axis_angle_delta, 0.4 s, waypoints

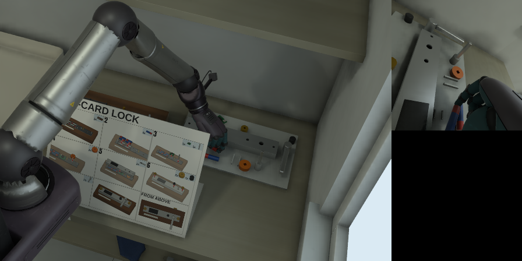R 570 -247 840, 0 0 -100, -20 -98 0, 29, tips 15 16 124, 15 76 125, 6 44 65, -10 40 58, -21 39 53. Base. Camera -358 -563 1938, 63 26 -73, 46 -88 9

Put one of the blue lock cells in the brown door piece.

position: 0.8 3.8 4.9; rotation: 0.00 0.00 1.00 25.5; gripper: 1.4; thumb: 0.0 1.3 -0.2; index: 0.1 -1.2 -0.2; middle: 0.0 0.1 -0.2; ring: -0.1 0.2 -0.1; little: 0.0 0.2 -0.1
